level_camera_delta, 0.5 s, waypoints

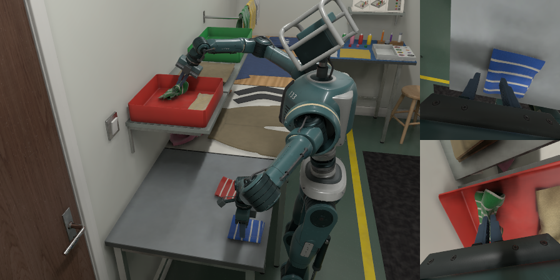R -154 674 1662, -50 86 11, 83 51 -21, 5. L 100 1035 1084, 0 100 -1, 23 1 97, 43. Base. Camera 1095, -1 51 86, 100 3 0

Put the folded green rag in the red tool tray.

R528526493499500497495 B500500500
